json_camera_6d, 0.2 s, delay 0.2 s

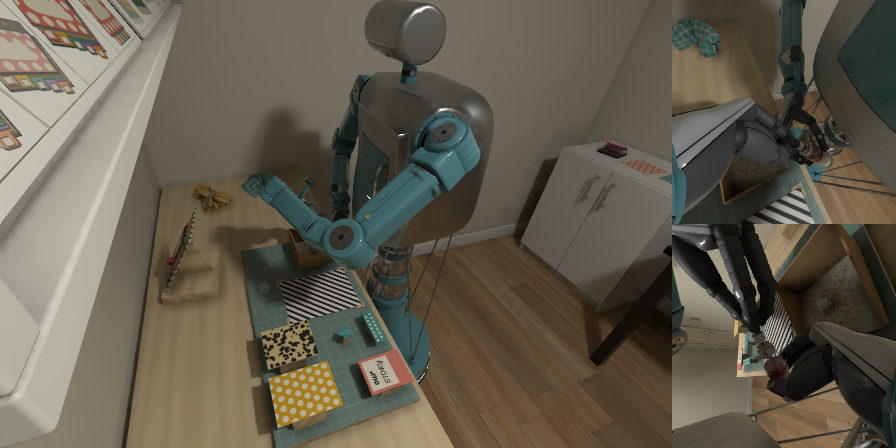R 40 50 1059, 52 42 -74, -66 75 -3, 25, tips 15 26 124, 21 66 125, 5 66 125. L -26 7 1030, 73 63 26, 18 20 -96, 0, tips 15 -41 124, 24 -50 125, 6 -50 125. Base. Camera 1550, 3 -81 -59
{"right": {"position": [0.040, 0.050, 1.059], "rotation": [-0.545, -0.503, -0.671, -0.656, 0.754, -0.033], "gripper": 0.025, "thumb": [0.015, 0.026, 0.124], "index": [0.021, 0.066, 0.125], "middle": [0.005, 0.066, 0.125]}, "left": {"position": [-0.026, 0.007, 1.030], "rotation": [0.655, -0.755, -0.033, 0.178, 0.196, -0.964], "gripper": 0.000, "thumb": [0.015, -0.041, 0.124], "index": [0.024, -0.050, 0.125], "middle": [0.006, -0.050, 0.125]}, "base": [0.000, 0.000, 0.000]}

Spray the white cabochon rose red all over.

{"right": {"position": [0.040, 0.050, 1.059], "rotation": [-0.545, -0.503, -0.671, -0.656, 0.754, -0.033], "gripper": 0.010, "thumb": [0.017, 0.053, 0.115], "index": [0.020, 0.050, 0.120], "middle": [0.005, 0.056, 0.121]}, "left": {"position": [-0.014, 0.017, 1.035], "rotation": [0.653, -0.757, -0.030, 0.179, 0.192, -0.965], "gripper": 0.000, "thumb": [0.015, -0.044, 0.123], "index": [0.023, -0.048, 0.125], "middle": [0.006, -0.049, 0.124]}, "base": [0.000, 0.000, 0.000]}
